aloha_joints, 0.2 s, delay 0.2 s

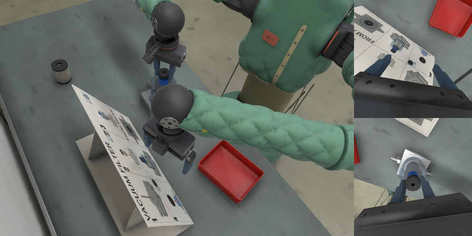R joints -58 126 76 123 112 -90 -129, 607 -216 171, 0 0 -100, 28 -96 0, 37. L joints 107 21 -91 81 105 -98 61, 847 -18 208, 0 0 -100, 0 100 0, 110. Torso joints 444. Camera 1153 170 897, -49 -28 -82, -60 79 9
[1.871, 0.361, -1.581, 1.414, 1.827, -1.704, 1.069, 1.00, -1.008, 2.197, 1.320, 2.153, 1.950, -1.570, -2.256, 0.33, 0.444]

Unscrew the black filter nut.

[1.871, 0.361, -1.581, 1.412, 1.827, -1.705, 1.067, 1.00, -1.008, 2.197, 1.323, 2.152, 1.953, -1.573, -2.239, 0.45, 0.444]
